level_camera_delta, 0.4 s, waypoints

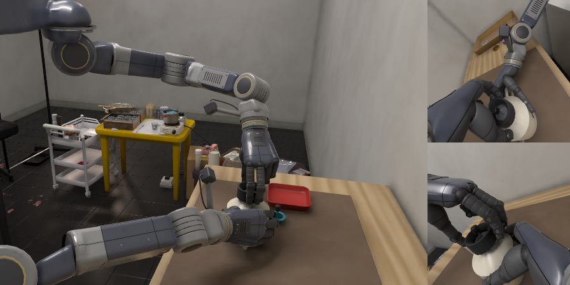R 101 465 758, 10 42 90, 99 -1 -10, 94, tips 14 -7 124, 21 103 125, 4 101 126, -13 98 122, -28 99 105. L 100 404 763, 0 100 1, -14 -1 99, 70, tips 16 -3 124, 23 -88 125, 6 -88 125, -10 -41 60, -22 -39 55. Base. Camera 1388, 2 36 93, 100 -5 0

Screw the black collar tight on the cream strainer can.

R499501502500499501485t501543501i499476504m500487500r500493501l500500500 L500500501500431500498t500498500i500500500m501500500r501502504l500500504 B500500500
